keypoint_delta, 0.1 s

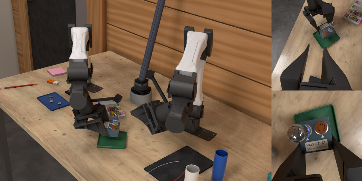R -81 745 1175, 35 94 -4, -9 -1 -100, 60. L 23 616 1082, -69 62 36, 63 27 73, 33. Camera 1645, 1 45 90, 100 -3 0

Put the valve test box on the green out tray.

R500502500499499490501499510 L500500500500500500500500500
